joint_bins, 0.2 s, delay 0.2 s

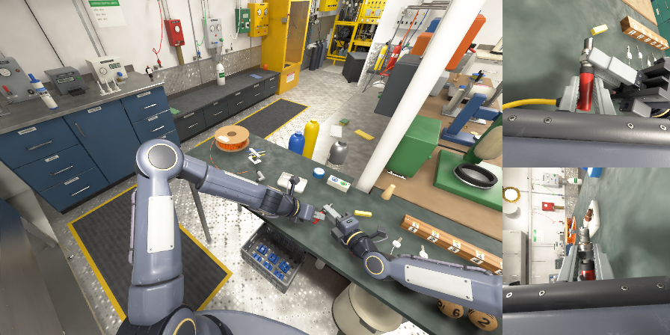R joints 50 48 42 127 -40 -37 45, 523 -139 74, 82 54 -21, -7 -28 -96, 20. L joints 8 51 38 108 64 -3 98, 496 -107 74, 34 -75 -57, -53 -65 54, 20. Torso joints 531. Base. Camera 55 19 652, 72 19 -67, 25 -97 0

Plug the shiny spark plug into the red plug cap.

91 104 105 127 174 148 112 0 128 128 128 128 128 128 128 0 128 128 128 128
